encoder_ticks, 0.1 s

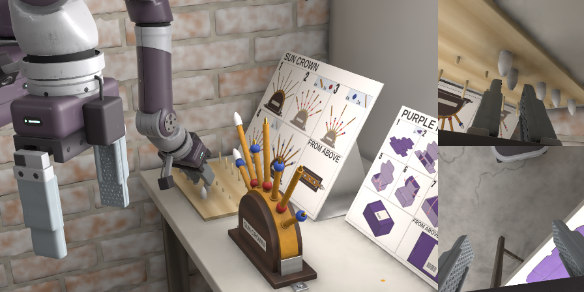R joints -17 20 17 127 0 16 17, 333 -104 1074, 0 0 -100, 0 100 0, 94. L joints 80 61 63 60 0 -45 0, 130 590 810, 11 63 -77, -98 17 1, 24. Torso joints 872. Base. Camera 653 -516 1317, -37 86 -34, 92 38 -5
1855,2279,2246,3490,2050,2226,2239,94,2958,2740,2770,2735,2052,1541,2044,24,872,0,0,2048

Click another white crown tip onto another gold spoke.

1855,2279,2246,3490,2050,2225,2239,94,2956,2787,2743,2695,2058,1561,2041,24,872,0,0,2048
